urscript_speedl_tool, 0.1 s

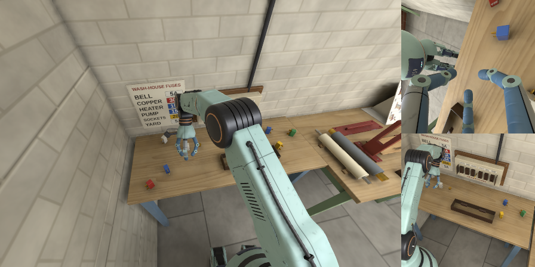R -66 587 386, 2 83 -55, 1 55 83, 44, tips 0 -32 147, 25 15 146, -25 15 146. Base. Head -3 48. Camera 1535, 0 75 67, 100 0 0

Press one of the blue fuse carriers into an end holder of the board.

speedl(in_tool([0.272, 0.012, -0.008, -0.11, 0.03, 0.96]), a=5)
rq_move(174)
set_thumb([0.000, 0.000, 0.000])
set_index([0.025, 0.010, 0.011])
set_middle([-0.025, 0.010, 0.011])
set_base([0.000, 0.000, 0.00])
set_head([0.00, 0.00])
